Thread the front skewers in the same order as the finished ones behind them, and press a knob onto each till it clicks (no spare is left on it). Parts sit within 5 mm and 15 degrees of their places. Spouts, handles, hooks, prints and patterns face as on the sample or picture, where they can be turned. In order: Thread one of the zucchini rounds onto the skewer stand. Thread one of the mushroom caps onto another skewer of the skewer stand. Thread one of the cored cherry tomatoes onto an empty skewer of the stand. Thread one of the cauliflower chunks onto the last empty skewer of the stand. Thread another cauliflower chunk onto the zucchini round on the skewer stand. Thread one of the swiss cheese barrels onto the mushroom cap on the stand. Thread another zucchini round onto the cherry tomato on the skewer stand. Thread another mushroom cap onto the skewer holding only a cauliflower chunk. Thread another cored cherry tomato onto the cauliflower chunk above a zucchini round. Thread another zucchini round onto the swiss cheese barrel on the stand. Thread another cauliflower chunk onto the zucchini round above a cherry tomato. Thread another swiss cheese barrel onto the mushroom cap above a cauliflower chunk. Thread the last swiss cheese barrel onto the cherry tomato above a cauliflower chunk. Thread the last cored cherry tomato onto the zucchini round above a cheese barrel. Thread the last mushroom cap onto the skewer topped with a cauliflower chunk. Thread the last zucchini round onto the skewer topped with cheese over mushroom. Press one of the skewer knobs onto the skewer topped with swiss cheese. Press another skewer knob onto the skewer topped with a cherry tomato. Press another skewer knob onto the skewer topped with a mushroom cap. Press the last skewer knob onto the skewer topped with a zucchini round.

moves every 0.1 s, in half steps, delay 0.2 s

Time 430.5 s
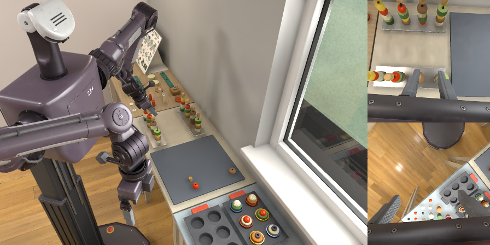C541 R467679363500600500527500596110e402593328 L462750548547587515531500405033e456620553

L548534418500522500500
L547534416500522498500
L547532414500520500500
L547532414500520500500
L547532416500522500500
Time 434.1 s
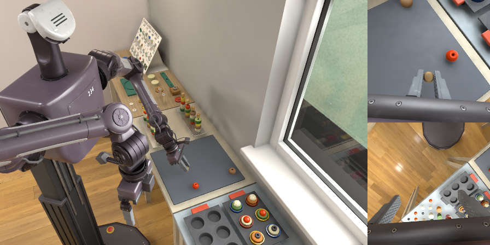C541 R467679364500600500527500596110e402593328 L500777484549587489477500403019e433680555

L443464588500472500500
L441466588502472500500
L439466589502470500500
L438466591500470500500
L438466591500472500500
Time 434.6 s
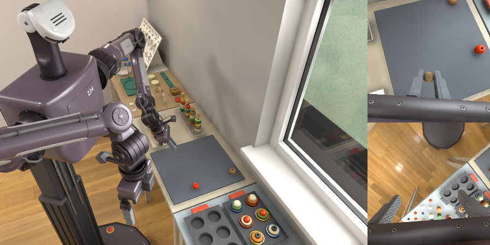C541 R467679364500600500527500596110e402593328 L483765511550587503507500400019e444643562

L438470591502472500500
L441474588502472500500
L448482574502476500500
L461492555502482500500
L478498529500490500500
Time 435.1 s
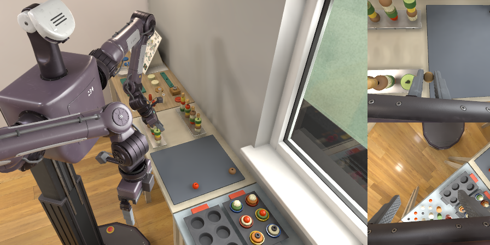C541 R467679364500600500527500596110e402593328 L467757536547587516533500406019e454628556

L491500508
hold
hold
hold
hold
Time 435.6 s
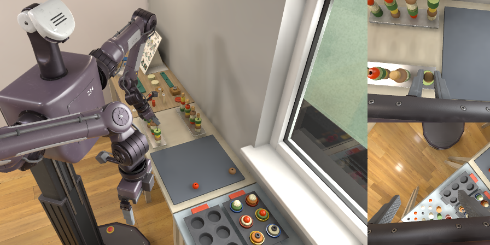C541 R467679364500600500527500596110e402593328 L464757542546587519539500408019e454627556

L496498499
L495500497
L495500497
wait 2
L498508498
L496518499
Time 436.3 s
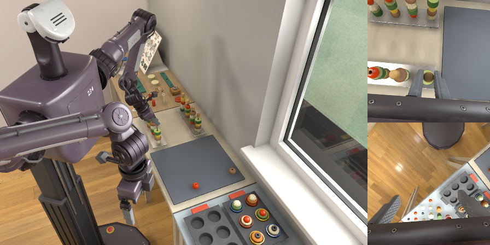C541 R467679364500600500527500596110e402593328 L463757542546587519539500408019e454628556

L496520499
L498516498
L498516498
L497516497
L497514497
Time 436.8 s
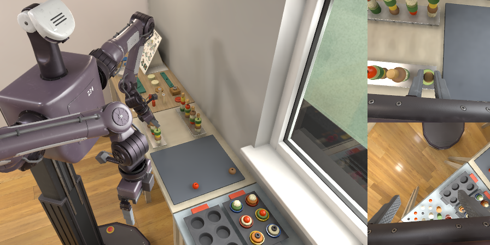C541 R467679364500600500527500596110e402593328 L463761542546587519539500408019e451632558

L497516497500500500500
L497518497
L497520497
hold
hold
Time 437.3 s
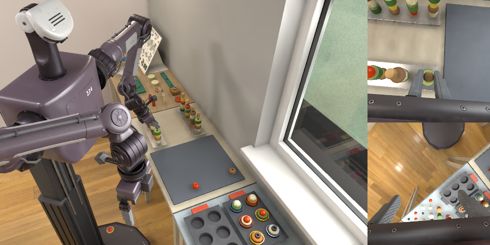C541 R466679363500600500527500596110e402593328 L463762542547586521539501408019e449635560

L500506498
L500496498
L499494496
hold
hold
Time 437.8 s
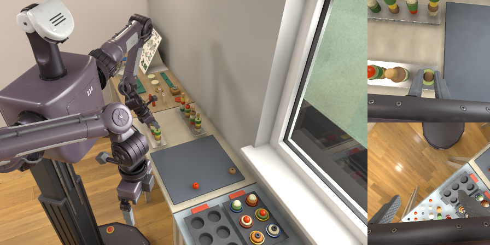C541 R467679364500600500527500596110e402593328 L463763542546587520539500408019e450634559

hold
L497498497500500500500
hold
hold
hold
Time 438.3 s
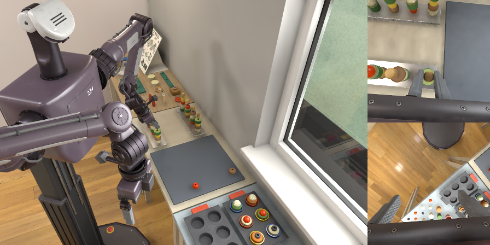C541 R467679364500600500527500596110e402593328 L463763542545587520539500408019e450634559

L498498498
hold
hold
hold
L498498498500500500518
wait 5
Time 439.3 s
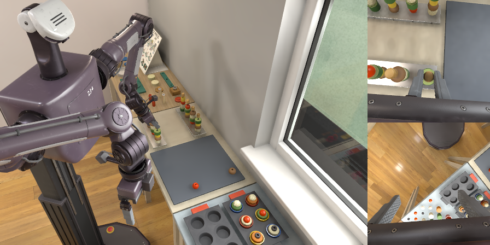C541 R467679364500600500527500596110e402593328 L463763542545587519539500408020e450633559

hold
L489486494502504498500
L475464487500508498500
L452452476500516500500
L433448465500524500540
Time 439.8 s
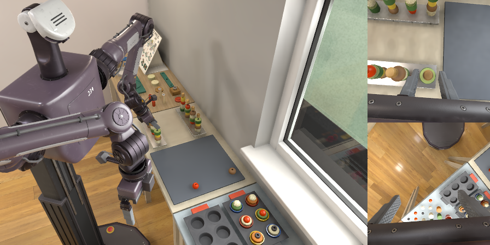C541 R467679364500600500527500596110e402593328 L461760541546587519537500407037e450633559

L420452462500528498540
L414456461500530498540e467532517
L423464465502528498538e461524521
L440472470500522498500
L459484480500514500500
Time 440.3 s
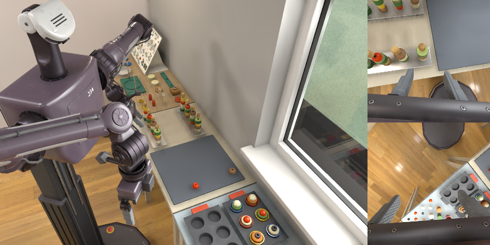C541 R467679364500600500527500596110e402593328 L441747531550587506512500401071e447636561

hold
L497498497500502500500
hold
hold
L496500499
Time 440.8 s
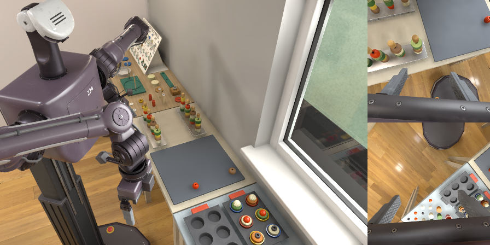C541 R467679364500600500527500596110e402592328 L436745528550587503505500400080e445638562

hold
hold
hold
hold
hold
hold
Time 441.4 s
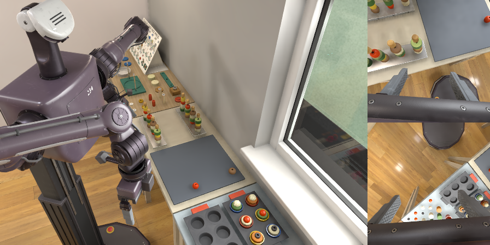C541 R467679364500600500527500596110e402592328 L436745528550587503505500400080e444639562

hold
hold
hold
hold
hold
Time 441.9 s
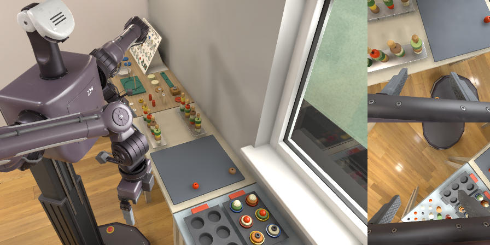C541 R467679364500600500527500596110e402592328 L436745528550587503505500400080e444639562

hold
hold
hold
hold
hold
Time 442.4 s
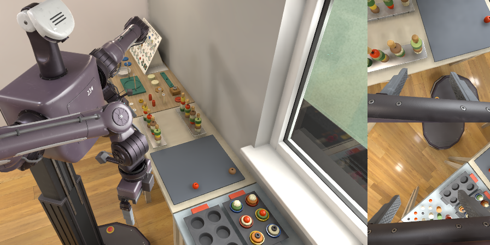C541 R467679364500600500527500596110e402592328 L436745528550587503505500400080e444639562

done
